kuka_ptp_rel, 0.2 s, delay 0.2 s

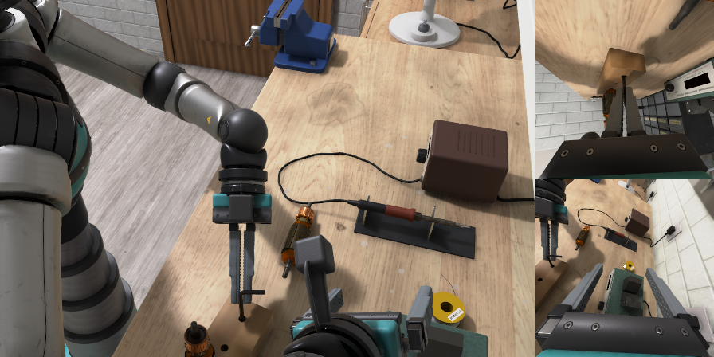R joints -34 60 72 97 112 -90 106, 304 -459 1112, 66 49 -57, 73 -58 36, 80. L joints 51 -6 -73 91 -103 63 146, 215 -297 955, -34 -71 -62, 90 -44 0, 4. Torso joints 268. Camera 80 -678 1560, 30 66 -69, 91 -43 -1

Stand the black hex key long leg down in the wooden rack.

L: PTP_REL {A1 -0.14, A2 0.04, A3 0.04, A4 -0.01, A5 0.01, A6 -0.16, A7 -0.20}
L: GRIP(32.2)
